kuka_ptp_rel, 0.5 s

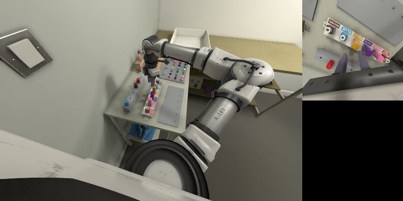R joints 37 107 -88 106 -73 87 118, 694 146 115, 0 0 -100, -75 -66 0, 32. Torso joints 539. Camera 242 20 543, 59 16 -79, 27 -96 0

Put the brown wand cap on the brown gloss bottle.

PTP_REL {A1 -9.85, A2 -3.26, A3 2.04, A4 -5.04, A5 -2.97, A6 3.90, A7 -46.61}
